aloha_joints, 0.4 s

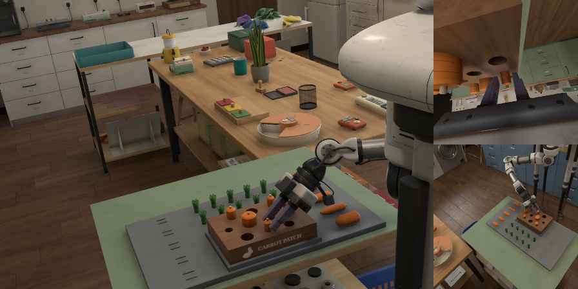R joints 80 80 -102 129 -74 46 137, 618 82 96, 13 75 -65, -98 17 0, 29. Torso joints 678. Base. Camera -287 671 784, 82 -42 -39, -50 -86 -12
[1.398, 1.395, -1.782, 2.258, -1.297, 0.801, 2.392, 0.27, 0.678, 0.000, 0.000, 0.000]

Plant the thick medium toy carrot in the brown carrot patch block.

[1.488, 1.351, -1.685, 2.269, -1.244, 0.936, 1.990, 0.27, 0.678, 0.000, 0.000, 0.000]
